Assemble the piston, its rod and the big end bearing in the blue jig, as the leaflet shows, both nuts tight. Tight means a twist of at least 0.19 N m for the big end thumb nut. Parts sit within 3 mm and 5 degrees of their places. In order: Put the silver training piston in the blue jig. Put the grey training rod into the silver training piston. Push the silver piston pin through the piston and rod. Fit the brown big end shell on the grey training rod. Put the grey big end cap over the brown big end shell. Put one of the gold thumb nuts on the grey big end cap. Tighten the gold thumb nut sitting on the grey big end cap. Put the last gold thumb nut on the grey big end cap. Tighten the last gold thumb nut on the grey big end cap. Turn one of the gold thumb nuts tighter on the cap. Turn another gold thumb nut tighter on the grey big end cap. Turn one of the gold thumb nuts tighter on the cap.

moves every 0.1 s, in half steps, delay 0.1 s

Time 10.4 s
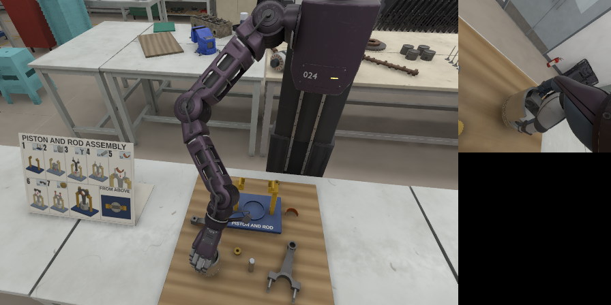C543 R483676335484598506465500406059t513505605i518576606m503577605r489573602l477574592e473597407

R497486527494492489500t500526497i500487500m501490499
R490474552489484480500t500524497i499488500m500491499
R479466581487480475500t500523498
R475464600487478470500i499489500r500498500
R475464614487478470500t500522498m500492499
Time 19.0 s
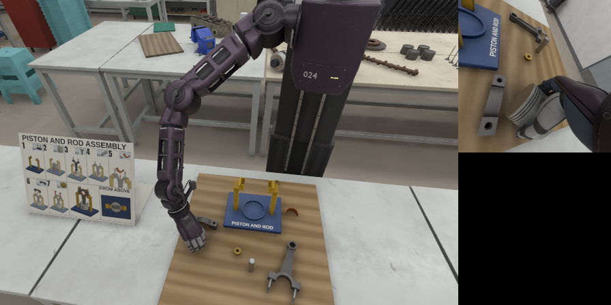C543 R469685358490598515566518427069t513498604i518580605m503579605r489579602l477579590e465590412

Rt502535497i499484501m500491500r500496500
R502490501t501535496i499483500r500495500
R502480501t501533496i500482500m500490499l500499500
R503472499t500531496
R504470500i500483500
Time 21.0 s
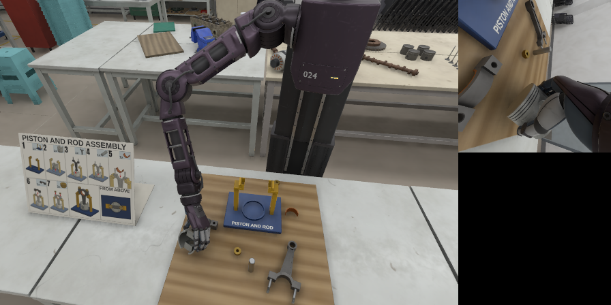C543 R470679351460580455578504438065t513501605i518579606m504579605r490579602l476576591e461587418

R507500490458484525500
R506502492463486523500t499525499i500487501
R504502491473490516500
R502504495482494512500
R503506497490498507500
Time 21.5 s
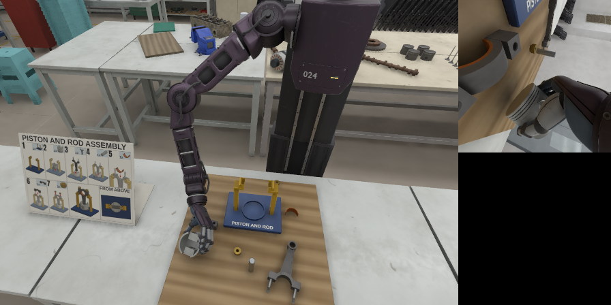C543 R471680347454551427585501447066t513501605i518579606m504579605r490579602l476576591e467595418

R504510500t499529497i499486500
R502510501t499530497i499485500m500491499
R502512501t499528498i499486501m500492500
R505508504t499521499i499490501m499494500r500496501
R507504510t498515500i500493501m499496500r500497501
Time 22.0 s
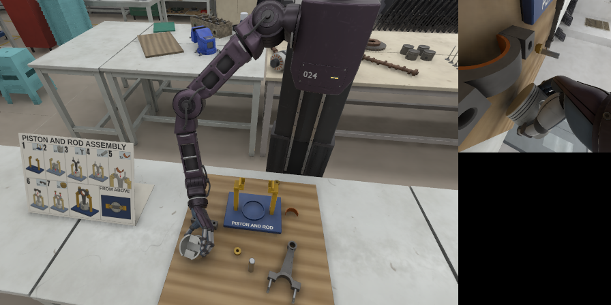C543 R471682346454549426585501448065t513501605i518579606m504579605r490579602l476576591e469598417

R508506512t499513500i500494500
R508506512t499512500r500497500
R508508510t501511501m501496500r500498500
R507508510t501509501i500496501m501497500
R507508508t501507501i500498501m501498500
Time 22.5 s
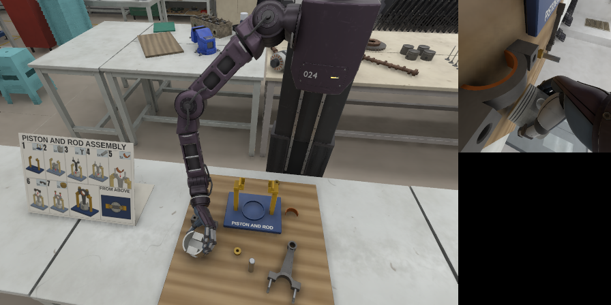C543 R473684349453548426585501447067t511500604i518579605m503579605r490579602l476576591e470599418

R508506506t499506500m500498500
R506502505t498509500i499495500m500497500
Rt499514500i500492500m500495500
Rr500499500
Rt500510501i500495501m500497500
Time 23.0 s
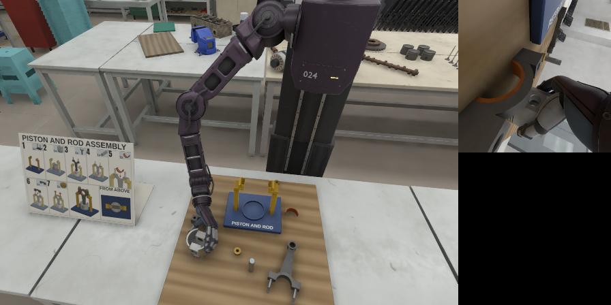C543 R473686351453549426585501447066t512500604i518579605m504579605r490578602l476576591e471600419

R503500499t500507501i500497501m500498500l501499501
Rt500503500i500499500m500499500l500500501
Rt500499500i500501500m500501500r500501500l500501500
Rt500498500i500503500m500503500r500504500l500503499
Rt500496500i500505500m500505500r500506500l500506498
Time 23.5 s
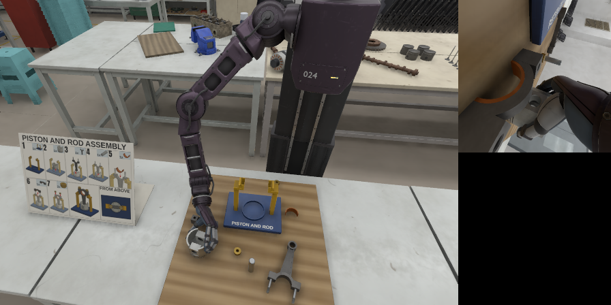C543 R474686351454549426585501447069t512498604i518581605m503580605r490578602l477576591e471600419

Rt501490498i500506499m500509500r500510500l500509496
R502500501t501492499i500506499m500508500r500508500
Rl500507497
Rt500499500r500502500l500504498
hold
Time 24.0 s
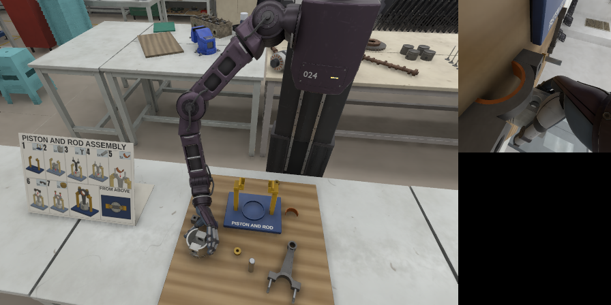C543 R474686351454549426585501447081t513489603i518589604m503590605r490589602l477586587e471600419

R502498501
R510486513
R518470528
R522462534
R522462534t500501500r500498500l500499501
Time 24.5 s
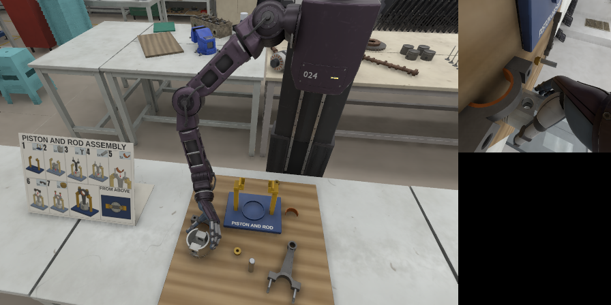C543 R476682355453549426585502447081t513489603i518589604m503590605r490590602l477588586e468598422

R519464526501506492500t500506502i500497501m500498500
R514470517506514481500t500502501i500498501
R506472505514524469500
R498472495521530459500
R492474488524534456500
